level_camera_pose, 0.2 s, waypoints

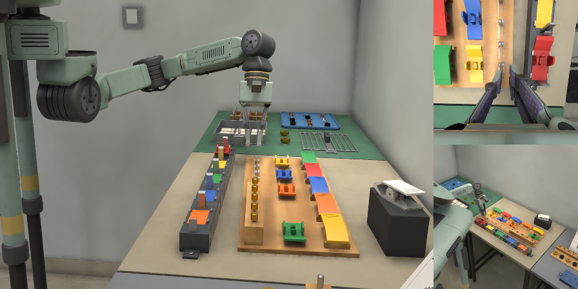R 98 287 1177, -4 96 -29, -100 -2 9, 14. Base. Camera 350, 0 25 97, 100 -1 0
R525572544496596471400498509014 B500500500

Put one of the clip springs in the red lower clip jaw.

R526573545497595470400499508014
